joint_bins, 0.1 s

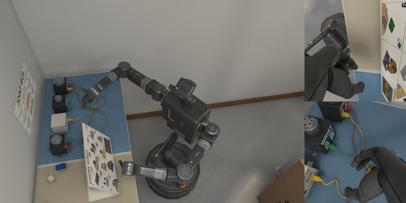R joints 96 88 -85 101 -119 96 -31, 414 -604 145, 56 -4 -83, -55 -76 -33, 46, tips 15 16 124, 24 77 125, 6 78 125, -10 40 66, -21 39 59. L joints 92 12 -81 64 -69 90 -35, 515 -60 146, -15 -85 -50, 24 -52 82, 18, tips 15 -24 125, 16 -70 126, 6 -44 74, -10 -40 66, -21 -39 60. Torso joints 278. Base. Camera 884 498 1652, -45 -41 -79, -70 71 3

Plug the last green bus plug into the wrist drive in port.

130 128 132 133 135 130 124 124 128 128 128 128 128 128 128 128 128 128 128 128 128 128 128 128 128 128 128 128 128 128 48 128 128 128 128 128 128 128 128 128 128 128 128 128 128 128 128 128 128 128
